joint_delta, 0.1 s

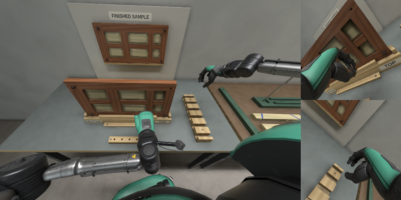R joints 40 108 -48 118 67 -31 43, 465 -460 992, 18 -2 -98, 97 -14 18, 24, tips 15 27 125, 24 66 126, 6 66 126, -10 40 66, -21 39 59. L joints 52 14 -94 120 -24 -97 81, 377 -101 902, 53 -5 -85, -83 18 -53, 7, tips 15 -34 124, 24 -56 126, 6 -55 125, -10 -42 58, -22 -41 52. Torso joints 270. Base. Head -18 41. Camera 122 -26 1324, 65 -23 -72, -31 -95 3

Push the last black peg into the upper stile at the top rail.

R500500499500499501501501t500500500i500500500m500500500r500500500l499500499 L512466460468405488528493t500492498i499504499m500503498r500500500l500500500 B500500500
